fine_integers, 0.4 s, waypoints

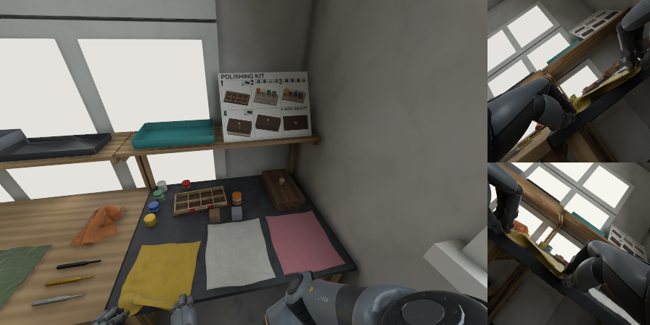R 450 36 12, 76 -6 -65, 65 -6 76, 0, tips 16 38 124, 24 52 125, 6 53 126, -13 47 121. L 497 204 14, 69 -33 -64, -58 28 -76, 0, tips 17 -39 124, 24 -50 125, 6 -49 126, -13 -47 121. Base. Head -25 32. Camera 131 -38 721, 77 -36 -53, -42 -91 0
45000,3612,1152,17745,16221,7563,0,1570,3847,12442,2391,5215,12543,560,5284,12593,-1257,4706,12087,49723,20421,1395,-13379,21135,-9824,0,1670,-3911,12387,2375,-5036,12491,560,-4924,12560,-1260,-4749,12109,0,0,0,-4376,5593

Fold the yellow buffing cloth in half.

44852,3578,1799,17840,16352,7376,0,1992,6887,11065,2195,3261,11656,560,4182,12076,-1220,4701,12086,49539,20567,1928,-13408,21163,-9791,0,2076,-6618,11142,2180,-3289,11707,560,-3959,12057,-1307,-4820,12102,-1,1,1,-4376,5593
